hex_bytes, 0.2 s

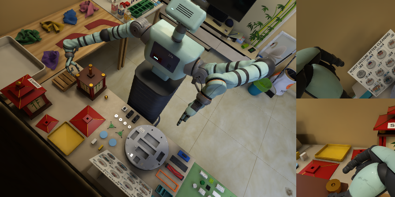R -296 1114 805, 67 58 -46, -57 0 -82, 27, tips 13 13 104, 13 67 105, 5 37 62. L 320 679 323, 0 100 0, 60 1 80, 61, tips 13 11 103, 13 -88 104, 5 -37 63. Base. Camera 1320, 19 85 50, 98 -22 0

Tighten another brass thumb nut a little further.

9037FF736800800800AA18008008008008008008008008008027FC801800800800401800800800800800800800800800800800800
